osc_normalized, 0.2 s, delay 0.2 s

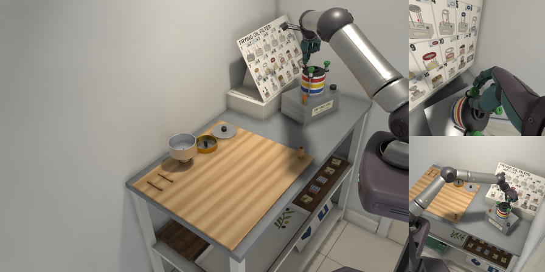R 449 -618 1110, 0 2 -100, 4 -100 -2, 31, tips 15 23 125, 23 70 125, 7 70 126, -10 41 65, -21 39 60. Base. Camera 198 854 1769, 39 -71 -59, -90 -42 -8

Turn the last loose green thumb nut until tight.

[0.007, 0.003, 0.002, 0.000, -0.008, 0.597, 0.34, 0.000, 0.000, 0.000, 0.000, 0.000, 0.000, 0.000, 0.000, 0.000, 0.000, 0.000, 0.000, 0.000, 0.000, 0.000, 0.000, 0.000, 0.000]
